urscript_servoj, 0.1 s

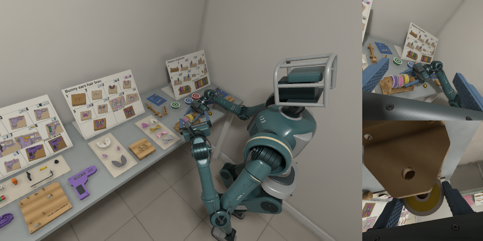R joints 34 20 -25 95 -111 78 139, 517 -45 59, 20 76 -62, -97 26 0, 65. L joints 12 38 22 135 -84 66 6, 400 202 302, 57 -82 -7, -74 -55 39, 110. Torso joints 326. Base. Camera 157 850 894, 32 -67 -67, -85 -51 11
servoj([0.5916, 0.3493, -0.4433, 1.6634, -1.9341, 1.3619, 2.4233]) # right
rq_move(104) # right
servoj([0.2076, 0.6669, 0.3840, 2.3516, -1.4623, 1.1479, 0.0964]) # left
rq_move(0) # left
set_torso([0.326])
set_base([0.000, 0.000, 0.0000])

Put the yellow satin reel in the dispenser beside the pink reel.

servoj([0.5777, 0.3489, -0.4471, 1.6524, -1.9374, 1.3459, 2.4041]) # right
rq_move(116) # right
